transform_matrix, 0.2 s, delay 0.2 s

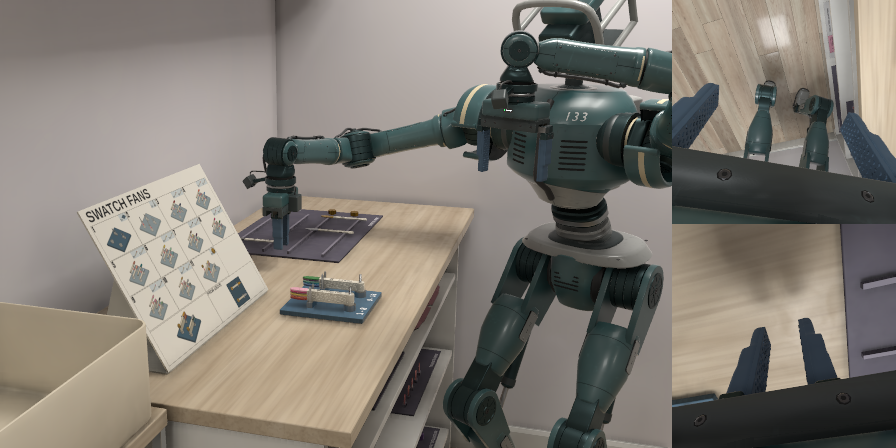R 497 -449 861, 1 0 -100, -89 -46 0, 27. L 459 122 1107, 0 0 -100, 0 -100 0, 110. Base. Camera 1706 894 1399, -69 -67 -26, -70 72 0
right matrix: 0.462 -0.887 0.006 0.497 -0.887 -0.462 -0.003 -0.449 0.005 -0.004 -1.000 0.861; gripper: 0.027
left matrix: 1.000 0.000 0.000 0.459 0.000 -1.000 -0.001 0.122 0.000 0.001 -1.000 1.107; gripper: 0.110
base: 0.000 0.000 0.000

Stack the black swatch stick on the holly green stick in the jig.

right matrix: 0.463 -0.886 -0.002 0.454 -0.886 -0.463 -0.010 -0.542 0.008 0.006 -1.000 0.854; gripper: 0.029
left matrix: 1.000 0.000 0.001 0.459 0.000 -1.000 0.000 0.122 0.001 0.000 -1.000 1.107
